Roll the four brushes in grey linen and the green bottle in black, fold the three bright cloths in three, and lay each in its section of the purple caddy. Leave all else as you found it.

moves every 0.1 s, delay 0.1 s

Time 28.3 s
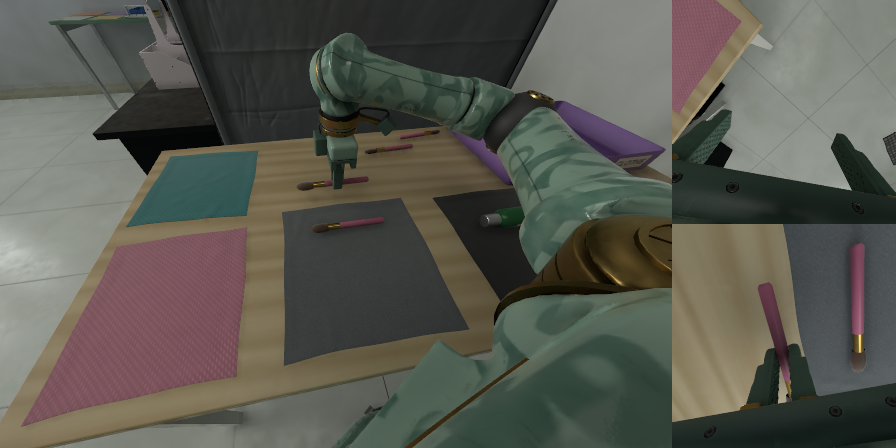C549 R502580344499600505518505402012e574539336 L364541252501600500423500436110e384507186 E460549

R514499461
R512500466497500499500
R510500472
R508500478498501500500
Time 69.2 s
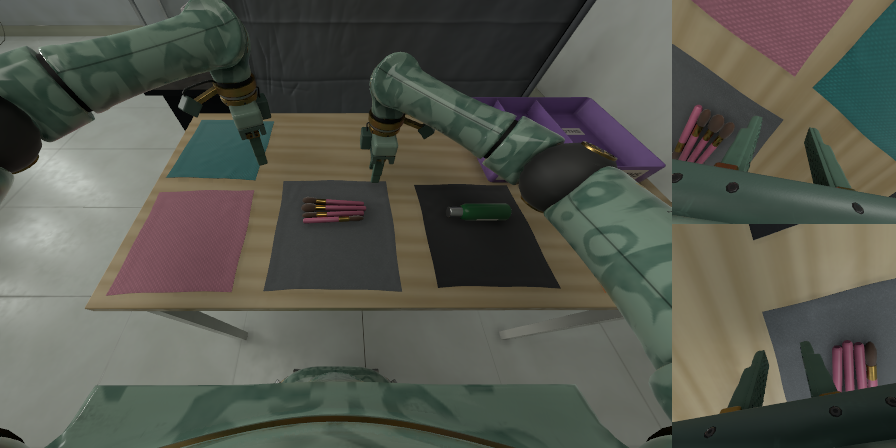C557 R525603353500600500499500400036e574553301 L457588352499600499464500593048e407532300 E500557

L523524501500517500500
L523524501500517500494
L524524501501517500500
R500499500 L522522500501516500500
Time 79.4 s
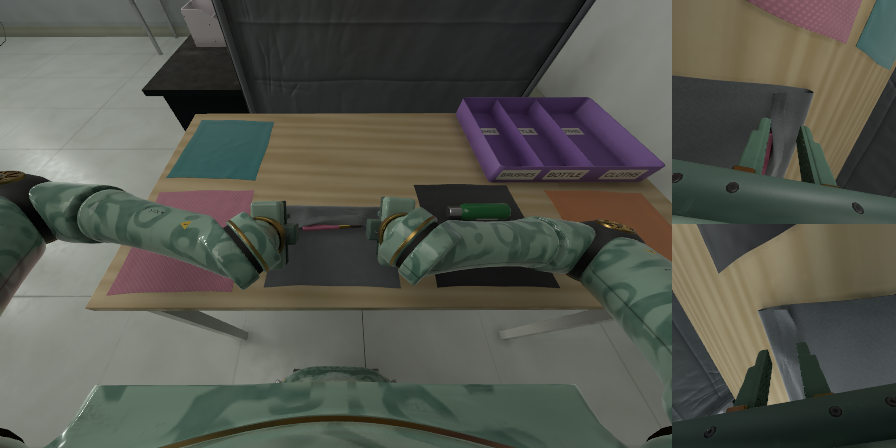C557 R523601316502579562489561422033e592573285 L471602315505579561499439579047e396555291 E500557

R489494507491514509503 L489499501488504492511
R490494507491513510500 L490499501488504492500
R490495506491513510504 L489499501488503492510
R490496506491514510500 L489499501488503492500
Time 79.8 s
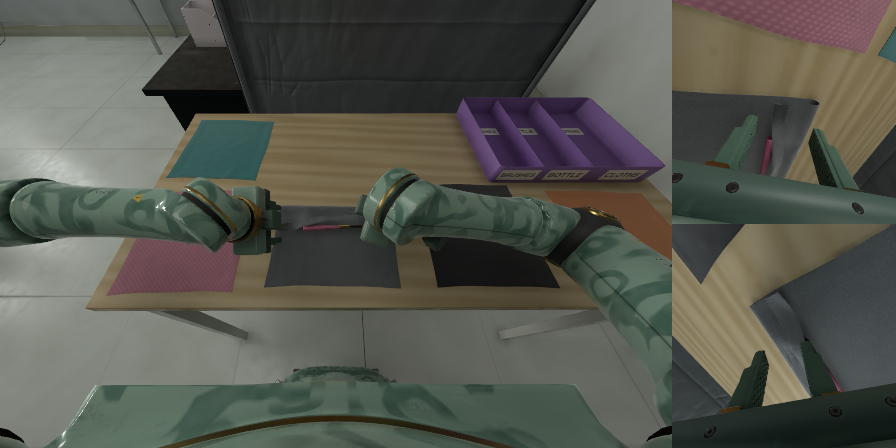C557 R519599319502586550464548420040e587571290 L466602315518588545497455589068e385550283 E500557

R490498505491514509503 L489498500489503492511
R490499505492515507500 L489498500489503492500
R490500505493516505504 L489498500488503492510
R490500505493516504500 L489498501488503492500
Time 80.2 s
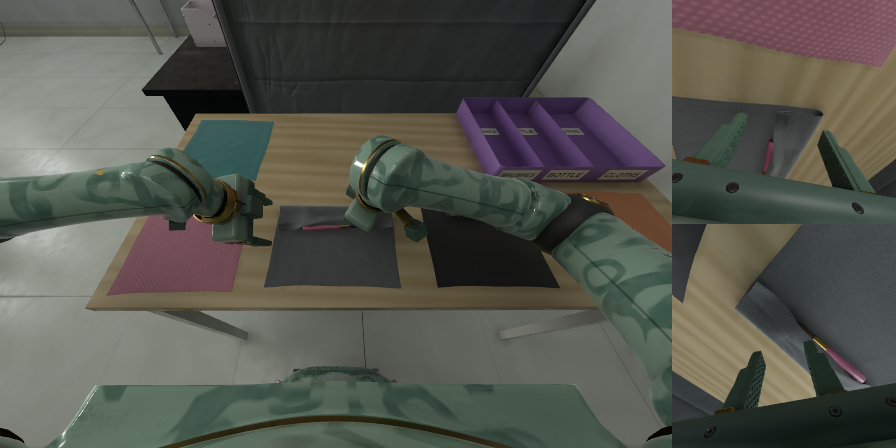C557 R515599322503592539441533426047e582567294 L462601315530591528496472596089e377547275 E500557

R490500505493517504504 L489498500488503492511
R490500504493517504500 L489497500489503492500
R491500504494516504504 L489498500489503493510
R491500504494516504500e488495505 L489498500488503493500
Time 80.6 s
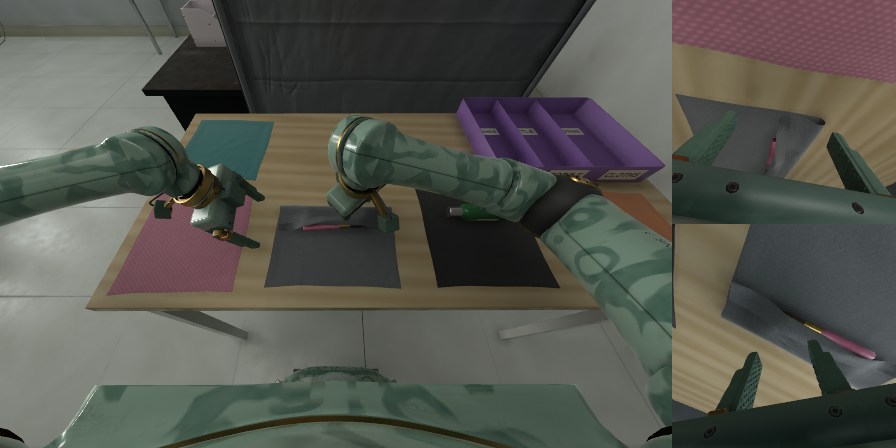C557 R511599324506596529422523441055e577562298 L457601316541591510499490599110e374545271 E500557

R490501504493517504503e487496504 L490497500489503493500
R490501504493517504500 L494498500493502495500
R489500503493517504504 L498499499
R490500503493516504500
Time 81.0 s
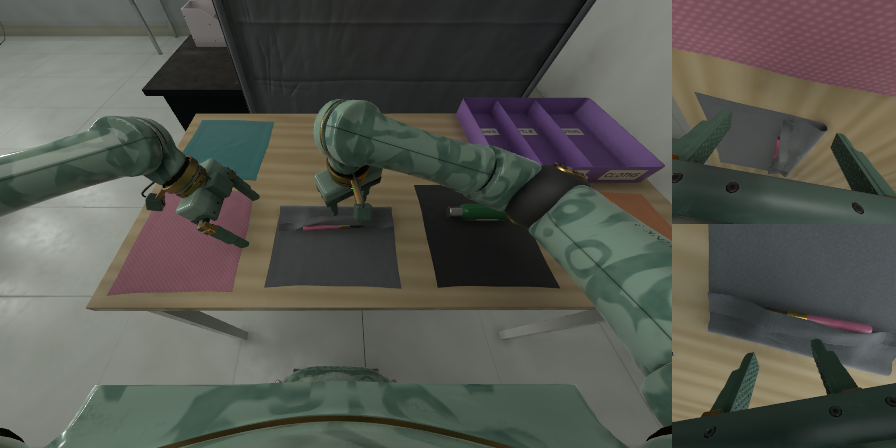C557 R507600326507598519410514459062e573560299 L454600316548588499501501600110e373545270 E500557

R490501503493516504504
R490501503493517504500
R489501502493517504504e490500501
R489501502494517504500
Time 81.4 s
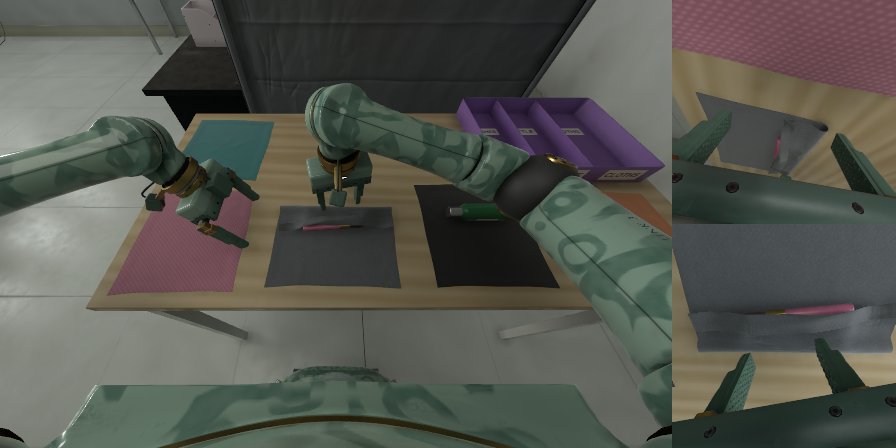C557 R502600328504600506401505486070e566558301 L454600316548588499501500600110e373545270 E500557

R490502502494515504500
R494501502496510503500
hold
hold
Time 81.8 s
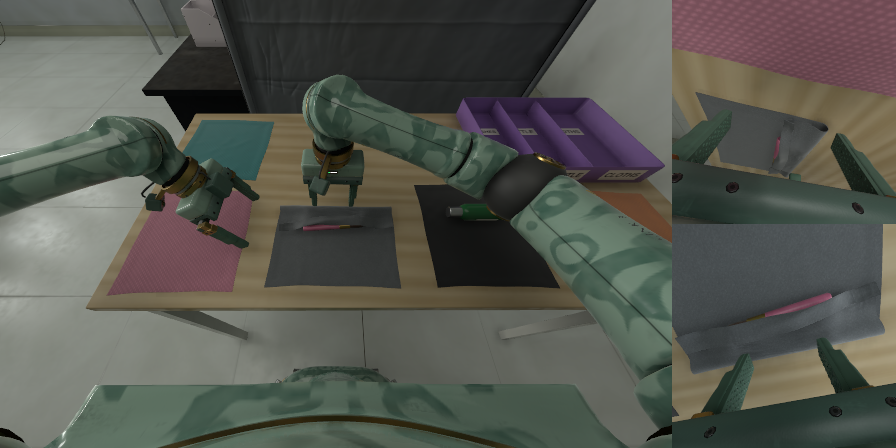C557 R499601329500600499400500501070e564558301 L454600316548588499501500600110e373545270 E500557

hold
R502513502
R503526504
R503522503 L500500500
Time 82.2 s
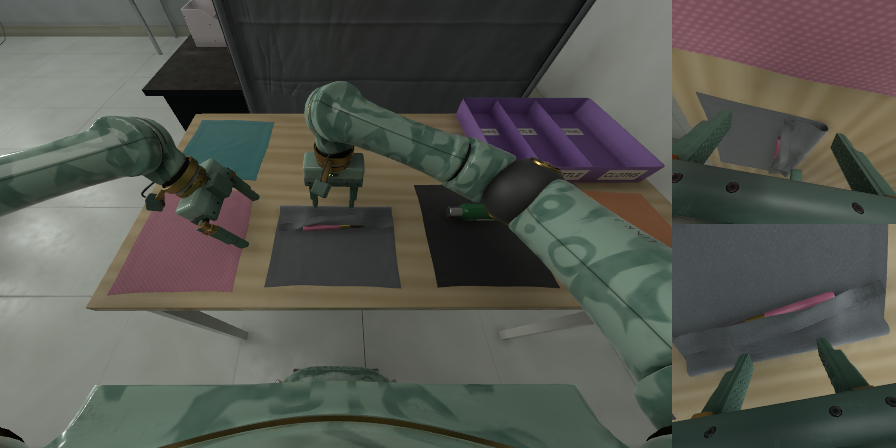C557 R499605329500600500400500501070e564559301 L454600316548588499501500600110e373545270 E500557

R501510501501500500500
R500504500
R500503499
R500502500
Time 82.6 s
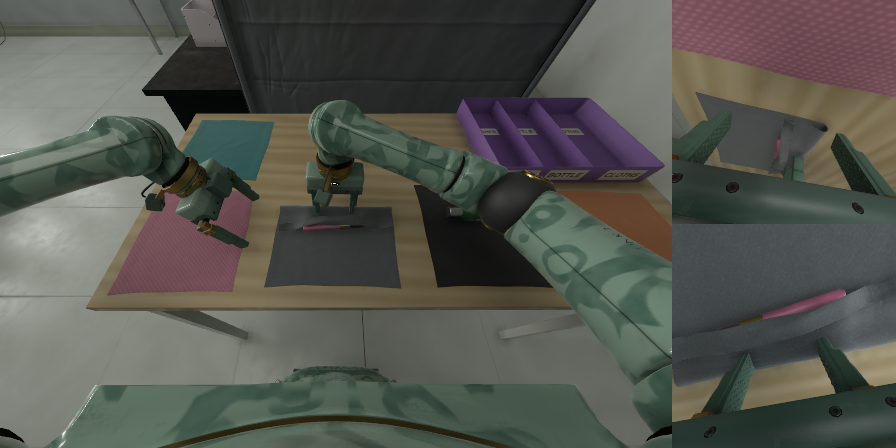C557 R500610330500600500400500501070e564563299 L454600316548588499501500600110e373545270 E500557

hold
hold
hold
R501500498
R501501497
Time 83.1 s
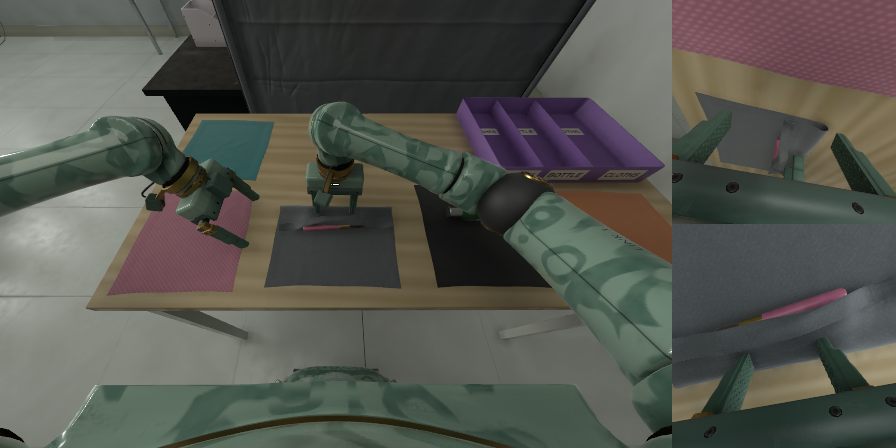C557 R500610330500600500400500501070e564564299 L454600316548588499501500600110e373545270 E500557

R500500495
R500500493
R500499492
R500499492
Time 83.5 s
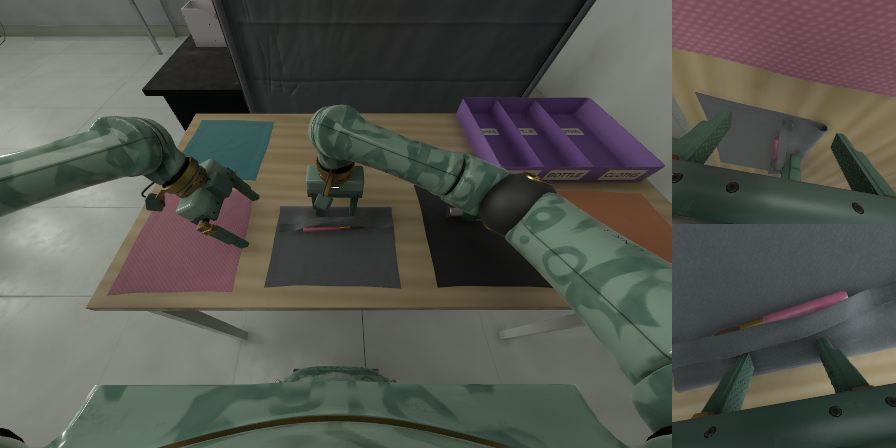C557 R500611328500600500400500501070e565564299 L454600316548588499501500600110e373545270 E500557

R500499492e502504498
R500500491
R501500492
R501499492
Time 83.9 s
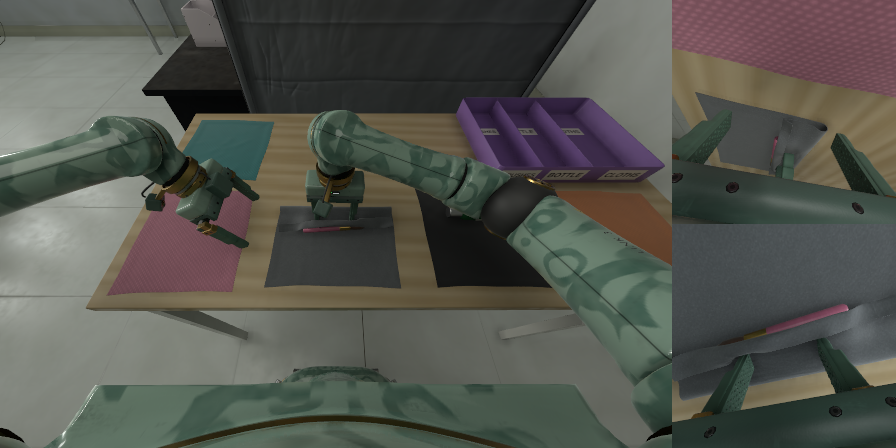C557 R500611324500600500400500501070e566565298 L454600316548588499501500600110e373545270 E500557

R500499492
R500500492
R500500495
hold
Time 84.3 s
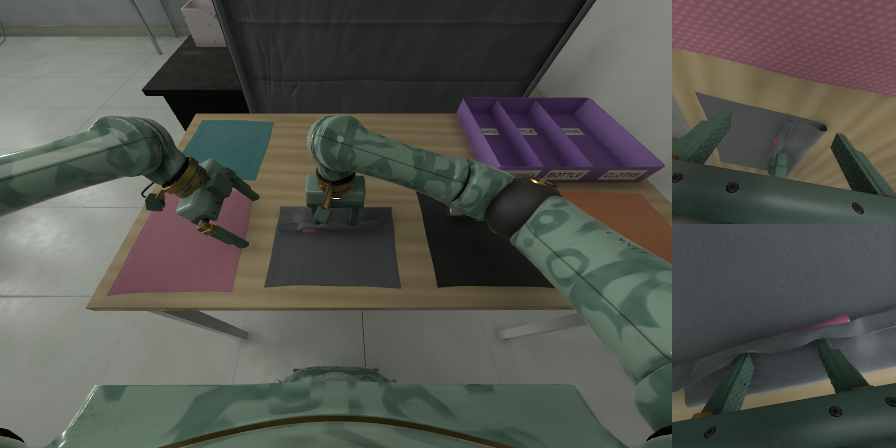C557 R500611321500600500400500501070e567565298 L454600316548588499501500600110e373545270 E500557

hold
hold
hold
hold
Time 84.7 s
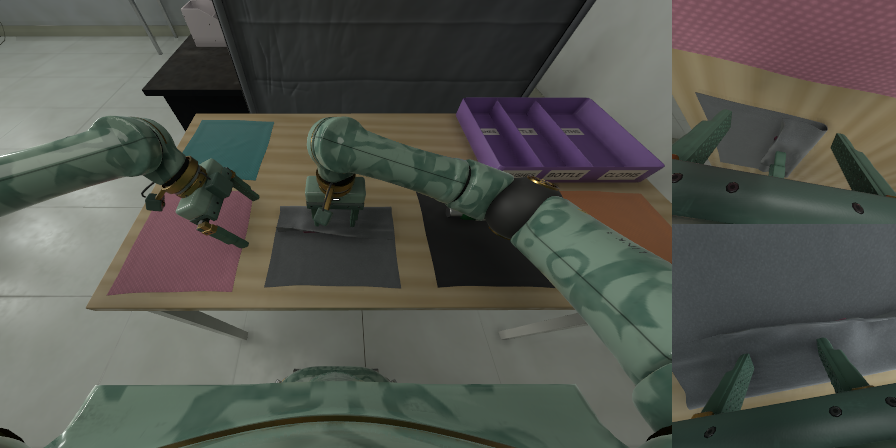C557 R500611321500600500400500501070e567565298 L454600316548588499501500600110e373545270 E500557

hold
hold
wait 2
R502490498500494500506 L500498500
R504482497501487500508 L501497501
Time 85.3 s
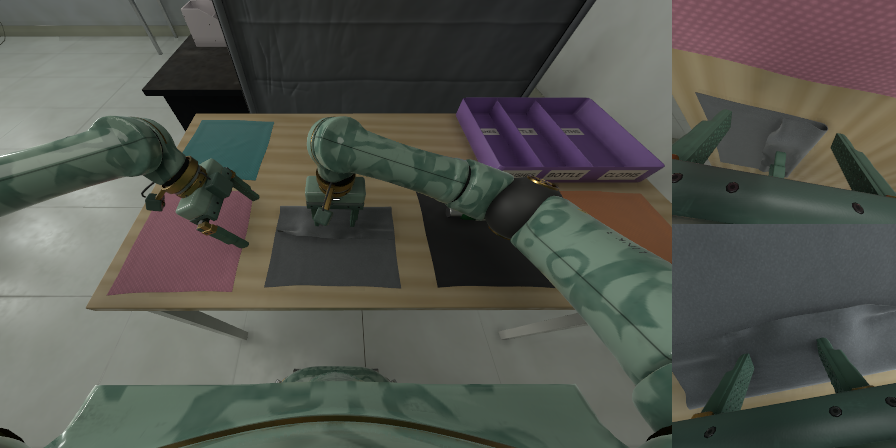C557 R500611321500600500400500501070e567565298 L454600316548588499501500600110e373545270 E500557

R505486498501484501500 L502497501
R504494499501483502500 L502498501
R504499500502483502500 L503498501
R504499500502483501504e505510495 L504498501
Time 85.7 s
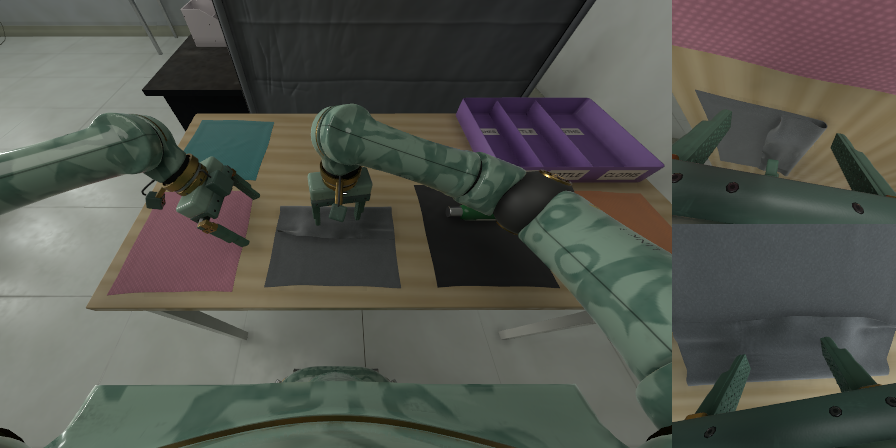C557 R502606320498600501402499479078e570563299 L454599317548588499501500600110e373545270 E500557

R505499500502483501500 L504499502
R504499500502483502500 L504499502
R505499501502483502500 L505499502
R505500500502483502505 L506499501
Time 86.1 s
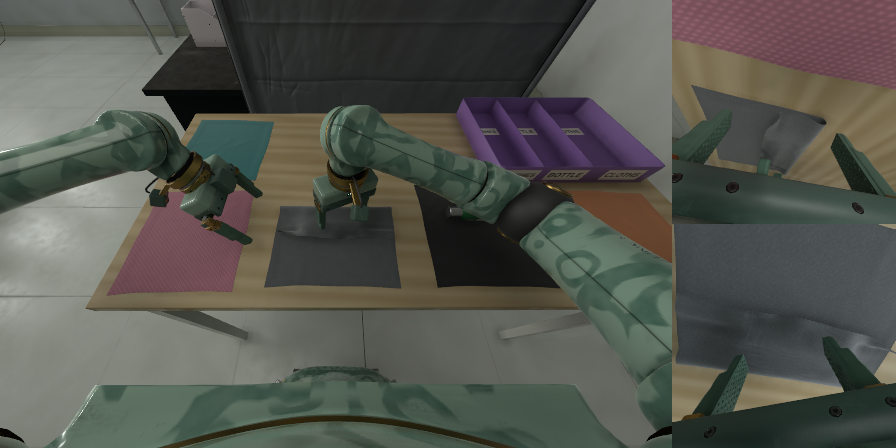C557 R503605320495600503411497454082e572567296 L456599317548588499501500600110e374545272 E500557

R504500500503483502500 L506499501
R505500500502483502500 L506500502
R505499501502483502500e504509494 L507500503500500502500
R505499501502483502504e503510494 L509501503501500505497
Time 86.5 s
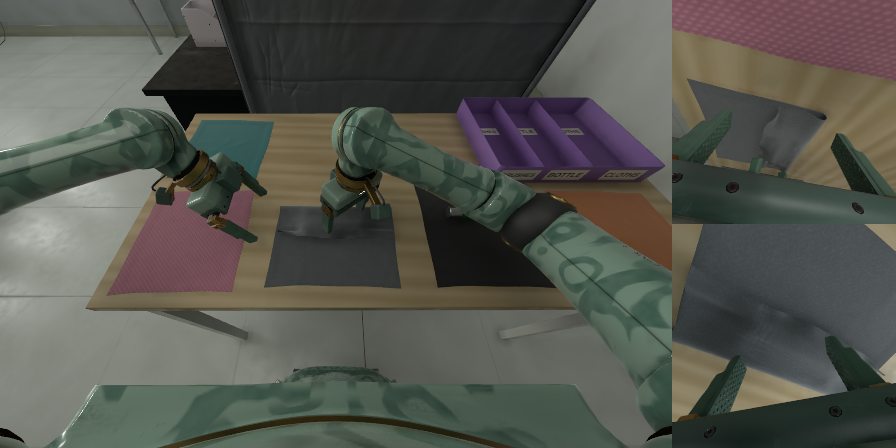C557 R506605321491599504429496430087e575571294 L459599319547588499501500600110e377546275 E500557

R505499501502483502500 L512502502501500507500
R505500501502483501500 L515502502500500507500
R506500501503483501500 L518502503500500507500
R506499501503483502504 L520503504500500506497
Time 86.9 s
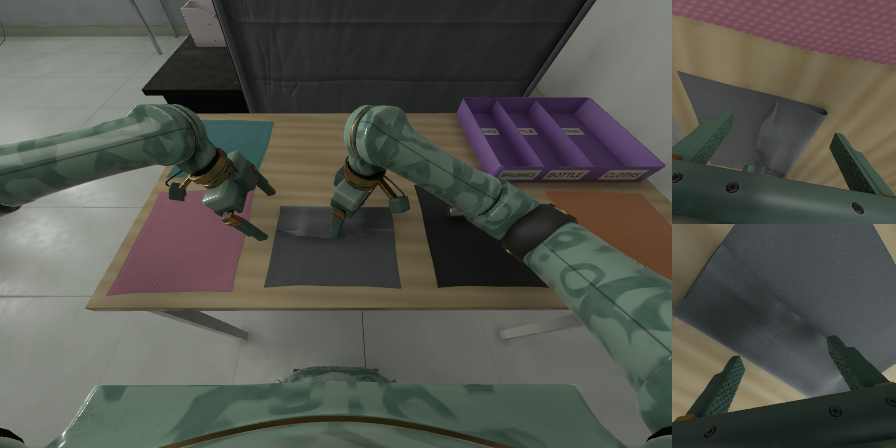C557 R507605321488599504447496415091e576573292 L464599319540592500501500600107e381545280 E500557

R505499501502483502500 L523504503500500506500
R505499501502483502500 L525505503500500507500
R506500501502483502500e502508493 L527505504500499507500
R506500502502483502505e501508494 L528505504501500506496
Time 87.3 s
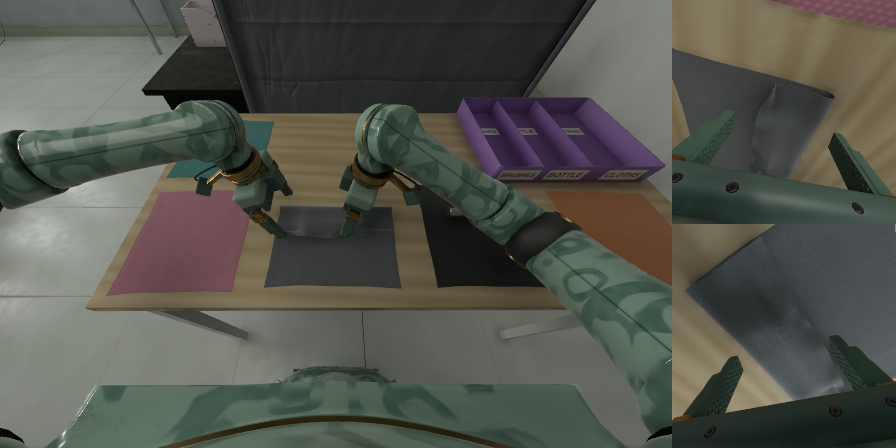C557 R510605322484599503471498404095e579576290 L473601321530595499501500600104e392544290 E500557

R506500502502483502500e501506495 L529504504501500506500
R506499502502484501500e502504496 L528505503500500506500
R504499501501491501500e501502498 L518502502
hold
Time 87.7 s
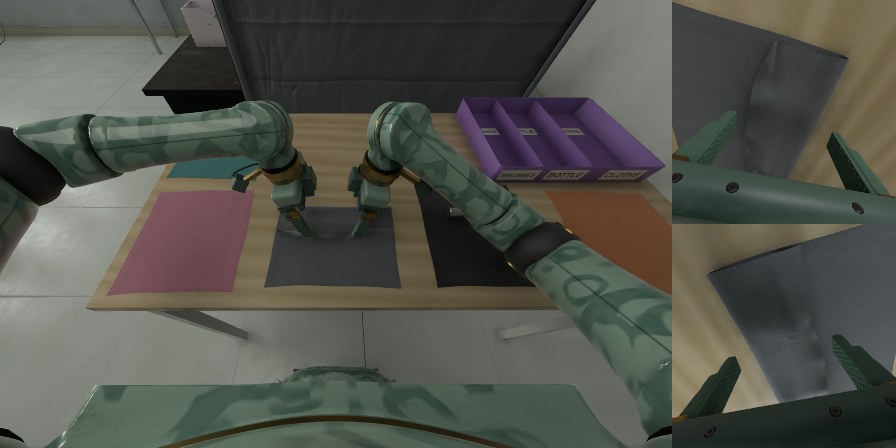C557 R512605323480598500498500400100e579579287 L487604323520598499501500600100e408543299 E500557

R499500499500500500500 L499499499501500500500
hold
hold
R500502502500500500495 L500503502500500500495
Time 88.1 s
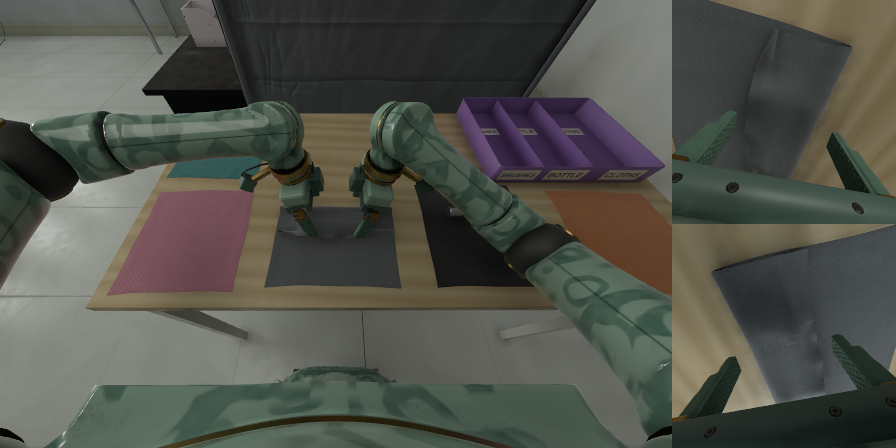C557 R512605323480598500499500400100e579579287 L487604323520598500501500600100e408543299 E500557

R500506504 L500507504
R500507505500500500495 L501508505499500500495
R500507504 L501507505
R500507502500500500495 L500507502500500500495
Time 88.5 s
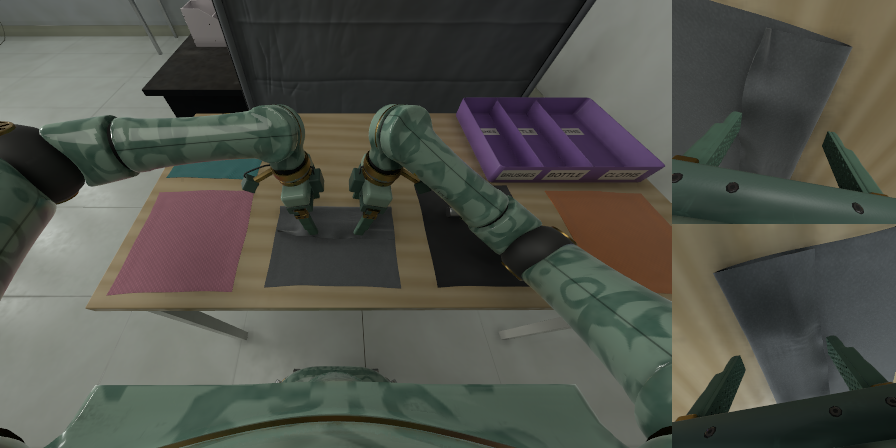C557 R512607324480598500499500400090e578580287 L487607325520598500501500600090e409545300 E500557

R500507500 L500507500
R500506500501500500495 L500507500500500500495
R500507500 L500507500
R500507499 L500507499
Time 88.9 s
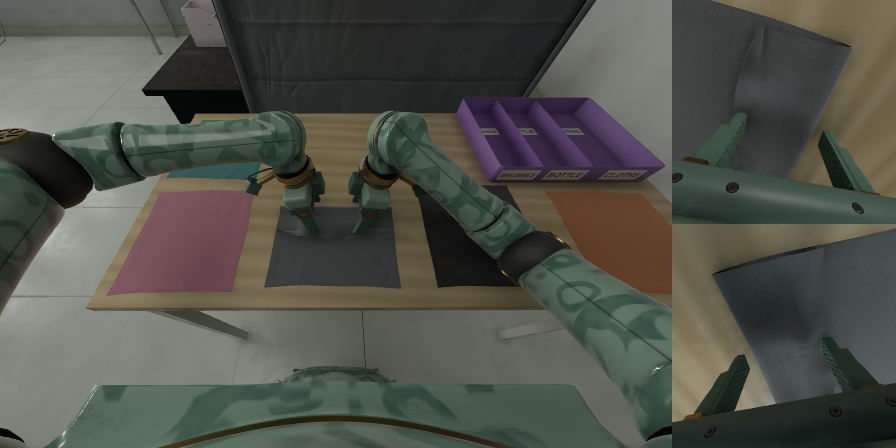C557 R512611325480598500499500400080e577583285 L487610326520598499501501600080e410547299 E500557

R500506500500500500495 L500506499501500500495
R500504501 L500503501
R500501502500500500495 L500501503500500500495
R500500503 L500500504
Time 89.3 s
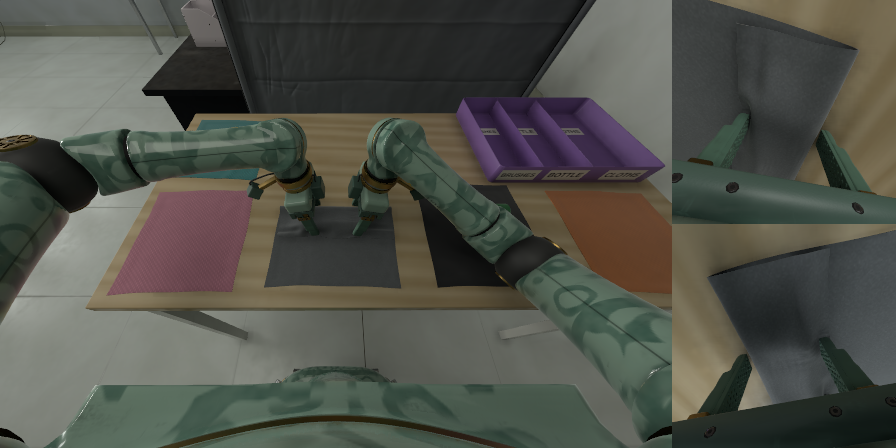C557 R512613325480598500500500400075e577584284 L487613326520598500501500600075e410549299 E500557

R500500504500500500495 L500499503500500500495
R500499503 L500499503
R500499503500500500495 L500499504500500500495
R500499503 L500499503
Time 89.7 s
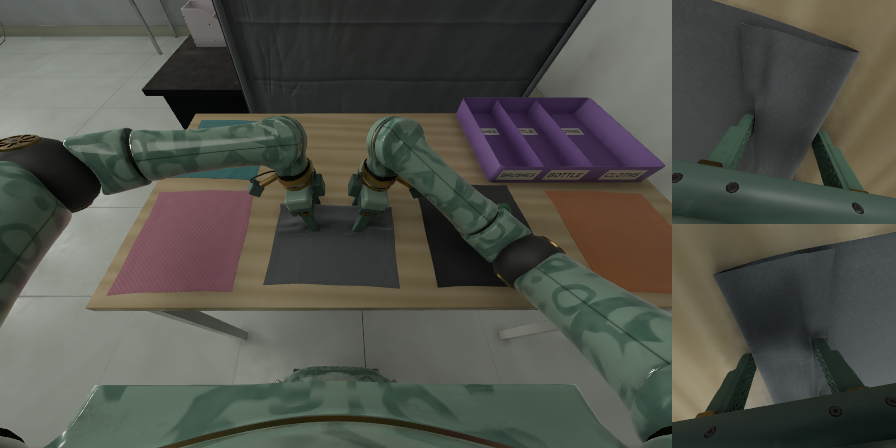C557 R512613327480598500500500400060e576583285 L487613328520598499501501600060e411549300 E500557

R500499503500500500495 L500499503500500500495
R500499503 L500499503
R500499503501500500495 L500499502501500500495
R500499502 L500500502
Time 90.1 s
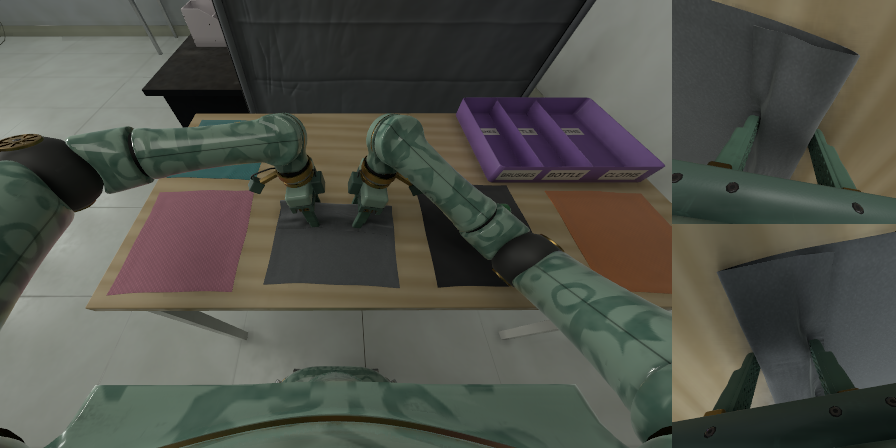C557 R512613329480598500500500400050e575583285 L487612329520598499501501600050e411549300 E500557

R500499502500501500495 L500500502500499500495
L500499502
R500499500500500500497 L500499501500500500497
hold
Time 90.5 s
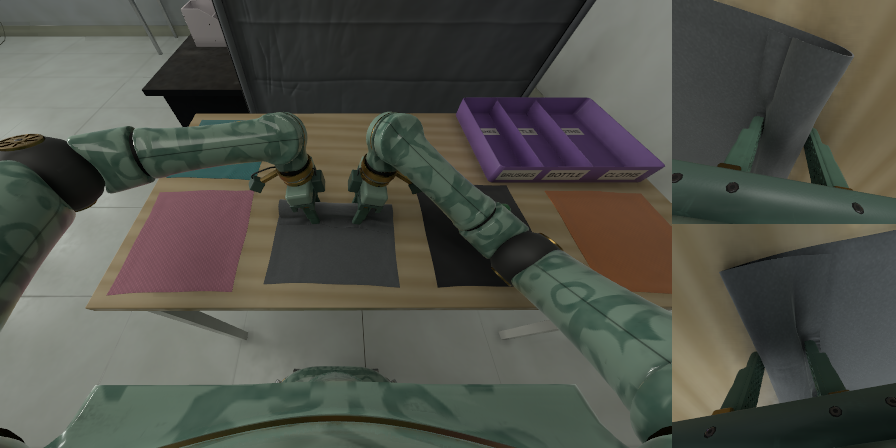C557 R512613329480598500499500400042e575583285 L487612330520598499500501600043e411549300 E500557

hold
hold
hold
hold
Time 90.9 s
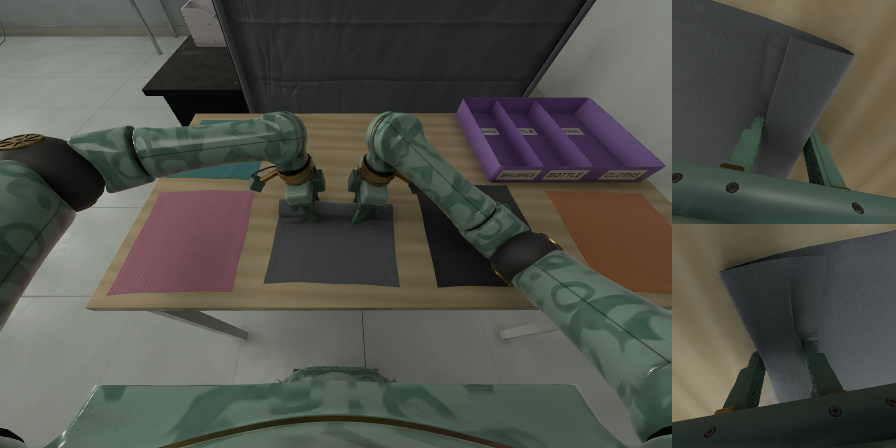C557 R512613329480598501499500400042e575583285 L487612330520598499501500600042e411549300 E500557

R500500501500500500496 L500499501500500500496
R500500503 L500499503
R500499503500500500496 L500499503500500500496
R500499502 L500499502
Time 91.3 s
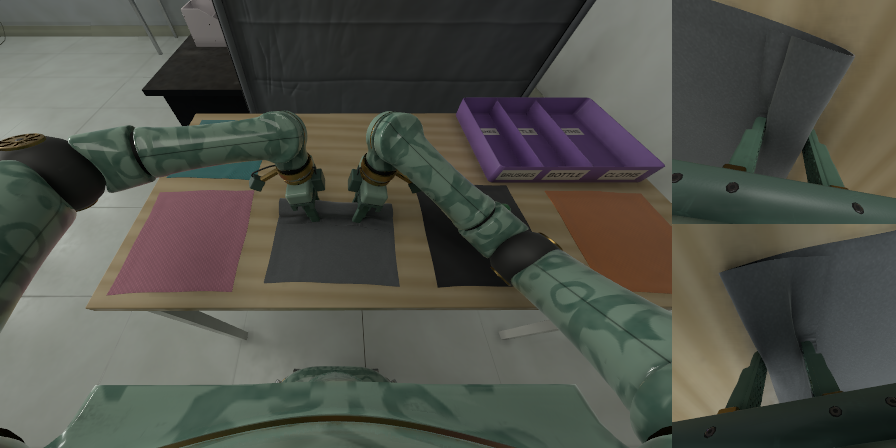C557 R512613330480598501499500400036e575582286 L487612331520598499501501600039e412549300 E500557

R500499501500500500496 L500499502
R500499501
R500500500500500500496 L499500501
R500500500e497503499 L499501500500500500496
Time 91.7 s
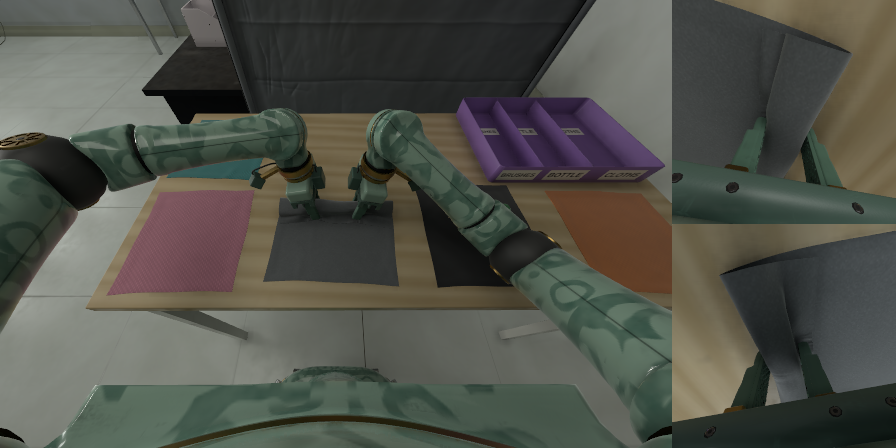C557 R512613331480598501499500400028e574582286 L487612332520598499501501600037e412548300 E500557

hold
L500501500500500500506
hold
L500500500501499500506
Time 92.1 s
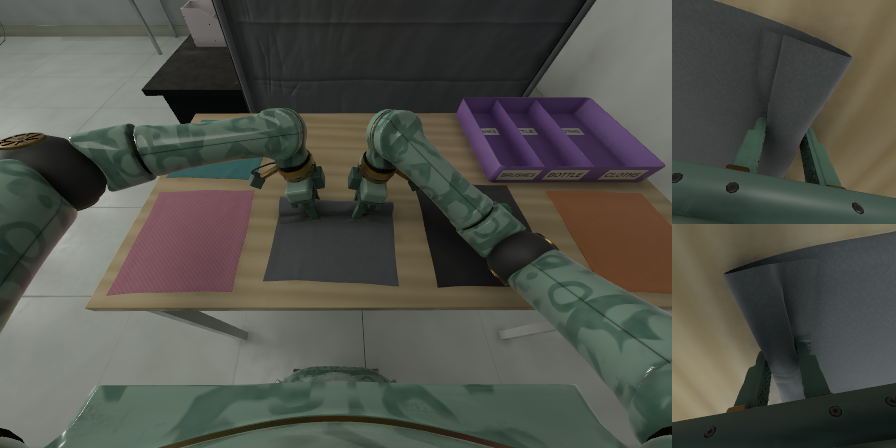C557 R512613331480598501499500400028e574583286 L487612332520598499501501600036e412549300 E500557

hold
L499501499500500500500
hold
hold
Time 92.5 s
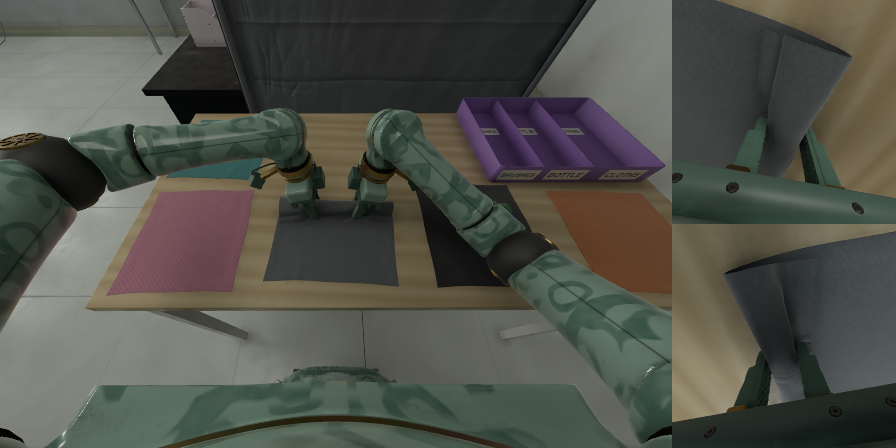C557 R512613331480598501499500400028e574583286 L487612332520598500501500600036e412549300 E500557

hold
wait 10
L500500500
hold
hold
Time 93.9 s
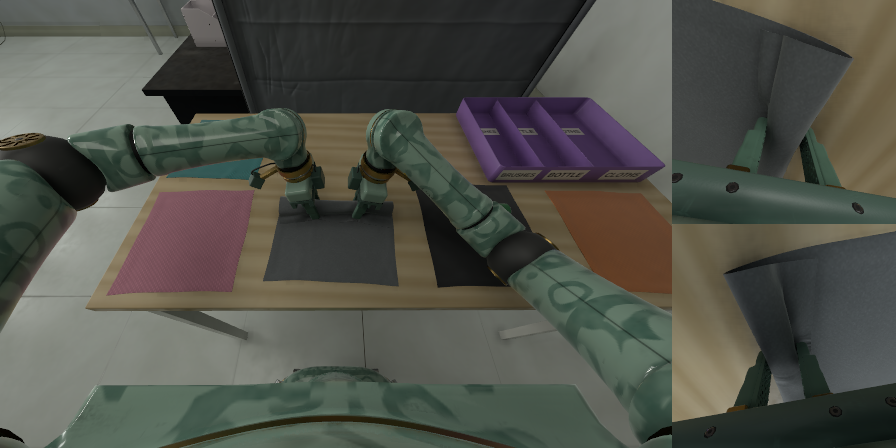C557 R512613331480598501499500400028e574583286 L487612332520598499501500600036e412549300 E500557

hold
hold
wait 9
L500501500500500500506
hold
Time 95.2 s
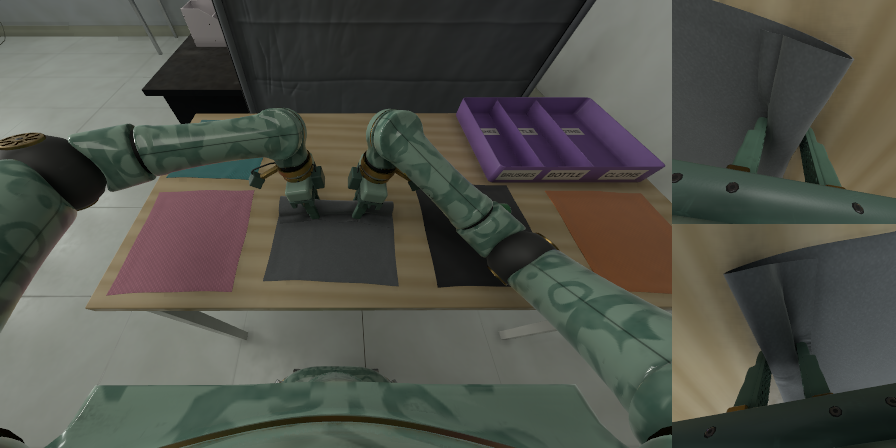C557 R512612331480598501499500400028e574583286 L487612332520598499501501600036e412549300 E500557

hold
hold
hold
L500500499500499500506
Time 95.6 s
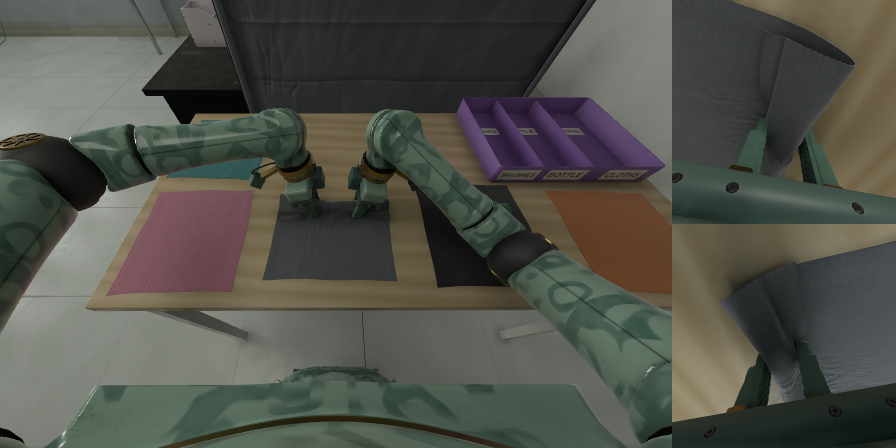C557 R512613331480598500499500400028e574583286 L487612332520598499501501600032e412549300 E500557

L500499499500500500506
hold
hold
hold
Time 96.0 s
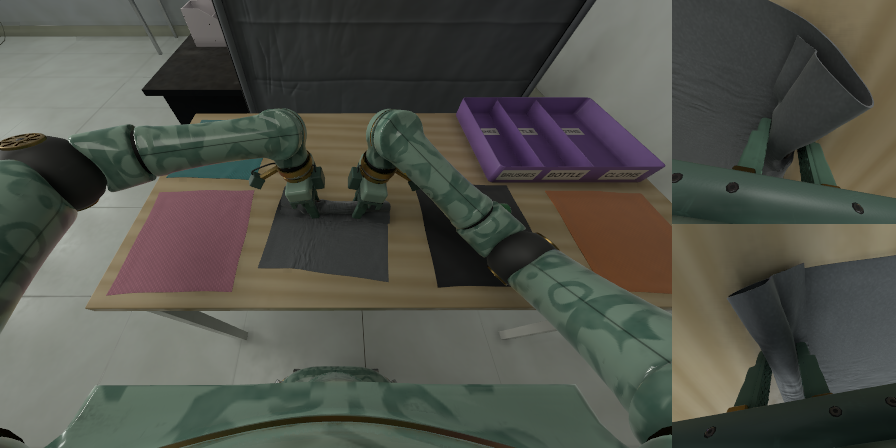C557 R512612331480598501499500400028e574583286 L487612332520598499501501600030e412549300 E500557

hold
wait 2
R500495500503500500497 L500495500503499500506
R500490500506500500496 L500490501506499500500
R500488500507500500497 L500488501507500500506
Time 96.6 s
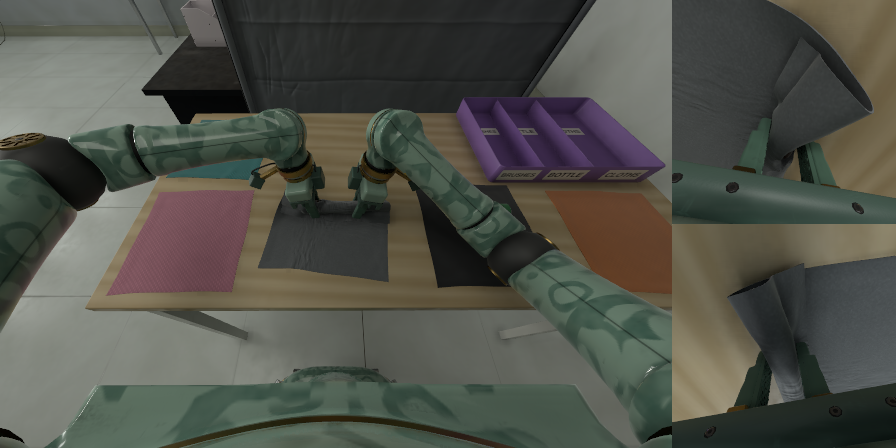C557 R512612331480598502499502400026e574583286 L487611332520598501501499600027e412548300 E500557

R500490501507500500500 L500490501507500500506
R501491502510500500500 L500491501510500500500
R501491502513500500500 L500491501514500500500
R500491501515501500500 L500491501515500500500
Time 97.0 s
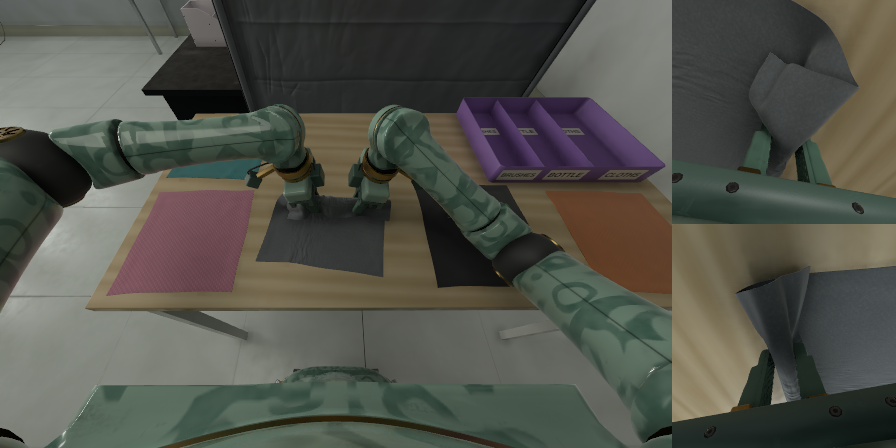C557 R512607332480597517499517401023e577584284 L487607332520597516501484599024e408546299 E500557

R500492501515501499500 L500491501515500500500
R501494501515500499500 L500493501515500500500
R501496501516500500500e503513485 L500495501516500500500e496500498
R501497501513500500500e502511487 L500497501513500501500
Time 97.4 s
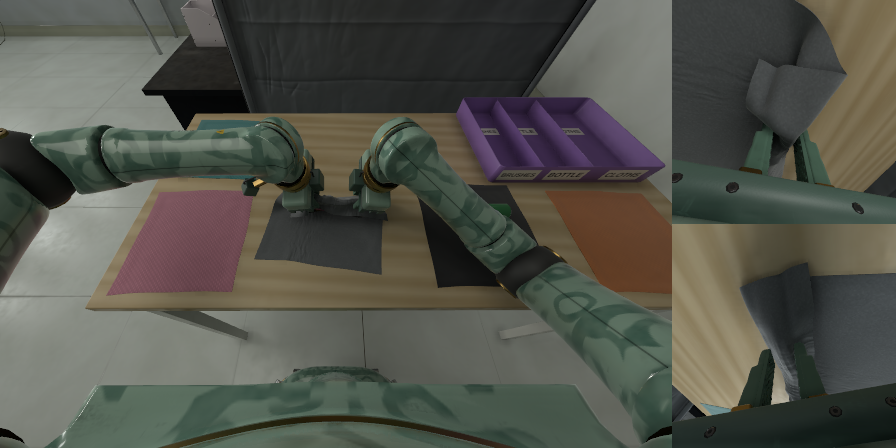C557 R512604333481590538499539408023e578589279 L487604333520590537501462592023e405546298 E500557

L500498500
L500500499501500500500
hold
hold
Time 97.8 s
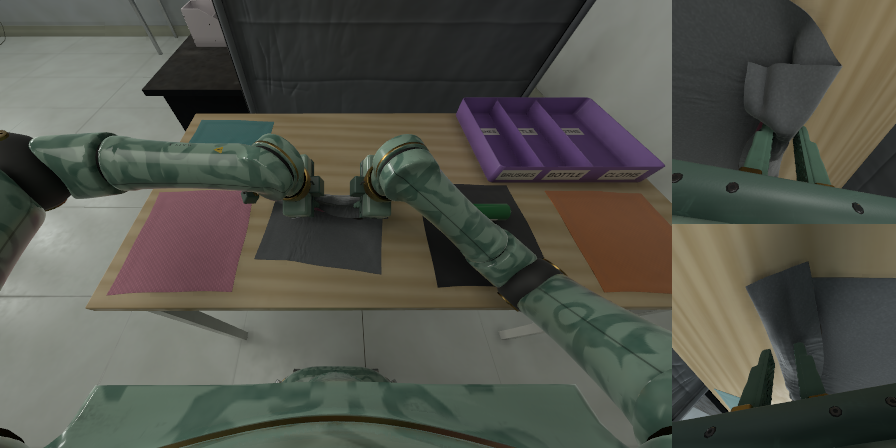C557 R512604333481587546500546411023e579590277 L487603333520587545501454589023e405546298 E500557

hold
hold
hold
hold
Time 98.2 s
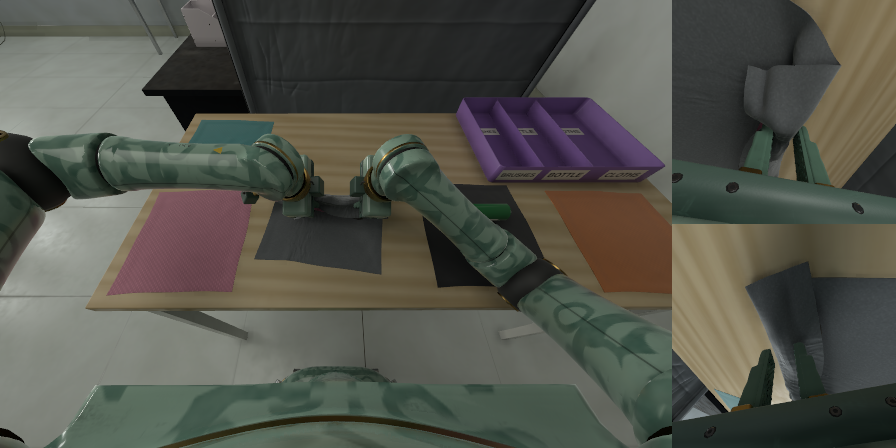C557 R512604333481587546500546411023e579590277 L487603333520587545501454589023e405546298 E500557

hold
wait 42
R500498499498500500500 L500503497496500500500
R499496498495500500503 L500507495492500500500
R499496498494500500500 L500507494490500500500
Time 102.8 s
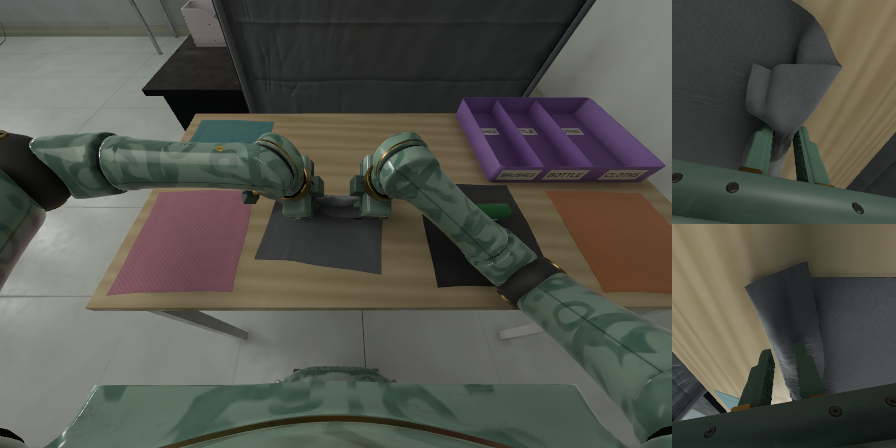C557 R512603333481588544499544410023e579590278 L487604333520589541501458591023e405546298 E500557

R499496497494500500500 L500507494490500500500
R500496497494500500500 L500505495490500500500
R500496498494500500500 L500503496490501500511
R500497497494500500500 L500501497
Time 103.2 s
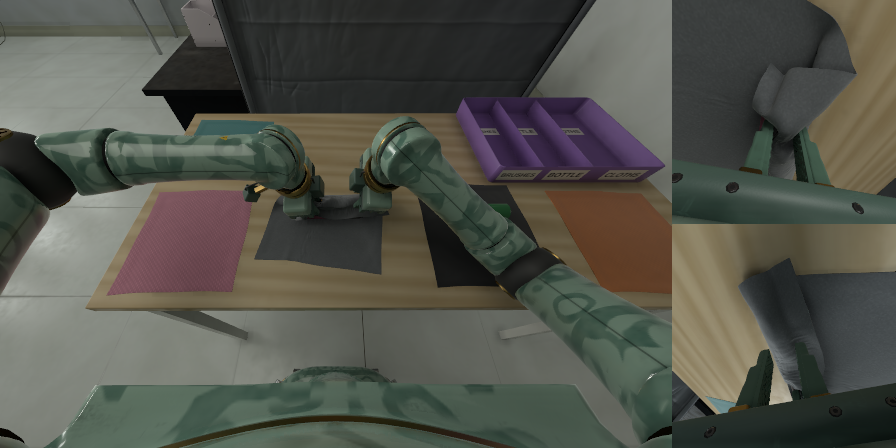C557 R512602332481592534499535406026e577586282 L487607330520595526501474596034e407546298 E500557

R499497497494500501504 L500500498498500500510
R500498496494500500500
R500497495494500500506 L500498499
R500496494494500500500 L500494497499500500500
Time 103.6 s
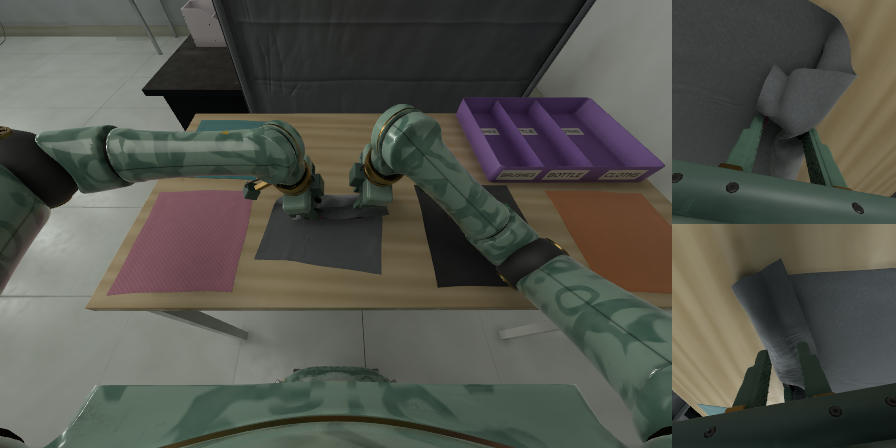C557 R512601330481595526499526403033e578583284 L487607330520595524501475597044e407545299 E500557

R500496492496500500503 L500489494498500500500
R500495490497500500500e502497502 L500485492497500500500
R501494488496500500500 L500482490496500500500
R503493487494500497500 L497483487494500503500
